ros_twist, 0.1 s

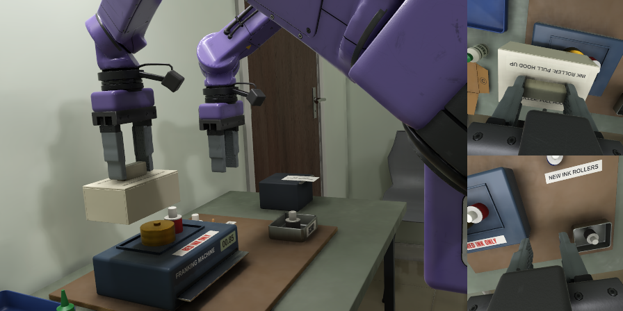R 547 -205 985, 1 0 -100, 0 -100 0, 39. L 580 27 1024, -1 0 -100, 3 -100 0, 55. Base. Camera 77 563 1154, 50 -85 -17, -87 -49 -7

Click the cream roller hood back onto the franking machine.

right_twist: {linear: {x: -0.043, y: -0.116, z: 0.017}, angular: {x: 0.00, y: 0.00, z: 0.00}}
right_gripper: {position: 0.039}
left_twist: {linear: {x: 0.023, y: -0.124, z: -0.088}, angular: {x: 0.00, y: 0.00, z: 0.00}}
left_gripper: {position: 0.045}
cmd_vel: {linear: {x: 0.000, y: 0.000}, angular: {z: 0.00}}
